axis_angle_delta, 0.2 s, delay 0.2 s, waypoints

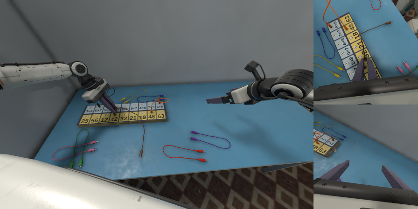R 594 -201 227, 61 24 -76, 54 -82 18, 128. L 459 353 117, 2 -34 -94, -100 0 -2, 12. Base. Head 14 48. Camera 146 19 588, 65 16 -74, 24 -97 0

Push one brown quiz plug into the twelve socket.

right position: 0.0 0.1 -0.1; rotation: -0.78 0.33 -0.53 0.1
left position: 0.2 5.7 -1.5; rotation: -1.00 0.04 0.00 8.9; gripper: 0.0
base: 0.0 0.0 0.0
